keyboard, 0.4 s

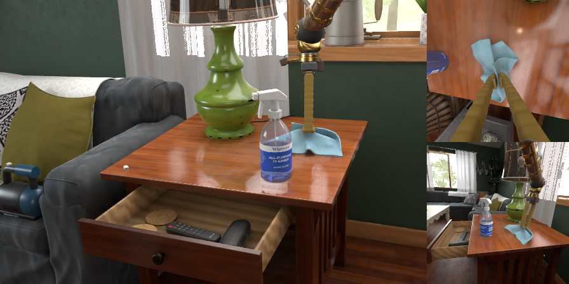R 292 484 1487, -5 98 -19, 21 19 96, 4. Camera 1188, -2 33 94, 100 7 0

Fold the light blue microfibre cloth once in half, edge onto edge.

> d17 r5 w23 k6 e15 j2 x4
